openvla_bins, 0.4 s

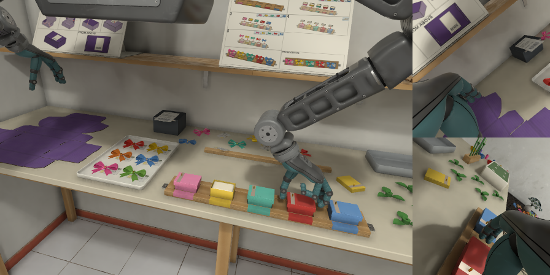R 257 163 693, -3 92 39, 97 13 -22, 81, tips 15 -1 124, 24 95 126, 6 95 126, -10 40 66. L -555 -190 902, -4 91 42, -39 38 -84, 96, tips 15 12 123, 21 -106 124, 4 -106 125, -13 -107 122. Base. Camera 476, 5 -91 -41

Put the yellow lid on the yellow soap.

138 104 146 120 86 114 221 128 127 128 128 129 128 128 129 128 128 128 128 128 128 128 128 128 128 255 128 128 128 128 128 128 128 128 128 128 128 128 128 128 128
